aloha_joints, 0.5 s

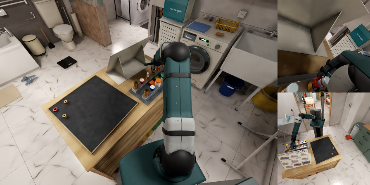R joints 19 49 84 10 0, 707 -202 89, 0 0 -100, 95 -32 0, 23, tips 15 26 125, 24 62 126, 6 64 125. Torso joints 713. Base. Head -18 52. Camera 12 149 778, 59 -19 -79, -31 -95 0
[0.325, 0.851, 1.472, 0.172, 0.001, 0.24, 0.015, 0.026, 0.125, 0.024, 0.062, 0.126, 0.006, 0.064, 0.125, 0.713, 0.000, 0.000, 0.000, -0.317, 0.904]

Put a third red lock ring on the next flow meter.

[0.325, 0.861, 1.470, 0.163, 0.001, 0.27, 0.015, 0.023, 0.125, 0.024, 0.065, 0.126, 0.006, 0.067, 0.125, 0.713, 0.000, 0.000, 0.000, -0.316, 0.905]
